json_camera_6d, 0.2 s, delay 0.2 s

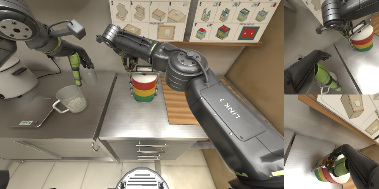R -75 -155 584, -1 69 72, 49 -62 61, 17, tips 14 30 124, 24 62 125, 6 63 125, -10 43 55, -22 42 51. L -223 -82 388, -1 69 72, 0 72 -69, 96, tips 15 12 123, 21 -106 124, 4 -106 125, -13 -107 122, -28 -104 102. Base. Head 0 46. Camera 540, 1 -69 -72
{"right": {"position": [-0.075, -0.155, 0.584], "rotation": [-0.870, -0.360, 0.336, 0.492, -0.624, 0.607], "gripper": 0.017, "thumb": [0.014, 0.030, 0.124], "index": [0.024, 0.062, 0.125], "middle": [0.006, 0.063, 0.125], "ring": [-0.010, 0.043, 0.055], "little": [-0.022, 0.042, 0.051]}, "left": {"position": [-0.223, -0.082, 0.388], "rotation": [1.000, 0.004, 0.005, 0.000, 0.720, -0.694], "gripper": 0.096, "thumb": [0.015, 0.012, 0.123], "index": [0.021, -0.106, 0.124], "middle": [0.004, -0.106, 0.125], "ring": [-0.013, -0.107, 0.122], "little": [-0.028, -0.104, 0.102]}, "base": [0.000, 0.000, 0.000], "head": [0.000, 0.800]}

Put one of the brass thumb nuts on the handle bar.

{"right": {"position": [-0.074, -0.156, 0.584], "rotation": [-0.872, -0.356, 0.335, 0.489, -0.627, 0.606], "gripper": 0.027, "thumb": [0.015, 0.024, 0.124], "index": [0.024, 0.069, 0.125], "middle": [0.006, 0.069, 0.125], "ring": [-0.010, 0.042, 0.056], "little": [-0.021, 0.041, 0.051]}, "left": {"position": [-0.223, -0.082, 0.388], "rotation": [1.000, 0.004, 0.005, 0.001, 0.720, -0.694], "gripper": 0.096, "thumb": [0.015, 0.012, 0.123], "index": [0.021, -0.106, 0.124], "middle": [0.004, -0.106, 0.125], "ring": [-0.013, -0.107, 0.122], "little": [-0.028, -0.104, 0.102]}, "base": [0.000, 0.000, 0.000], "head": [0.001, 0.800]}
